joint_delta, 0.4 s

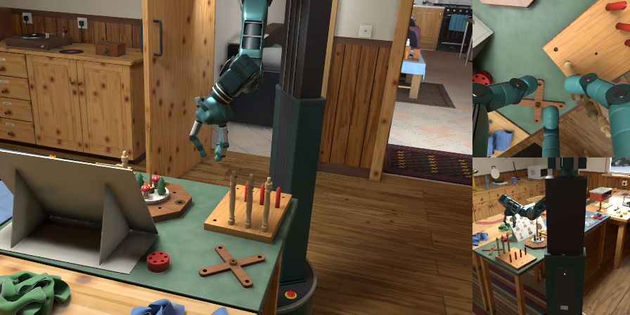R joints -68 43 69 -41 -102 -110, 342 459 1017, 1 0 -100, -97 25 -1, 34, tips 0 -26 152, 22 13 152, -22 13 152. Torso joints 775. Base. Camera 657 1611 1502, -29 -88 -38, -95 29 5

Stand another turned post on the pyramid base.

R438511432500503583500t500500500i499500500m500500500
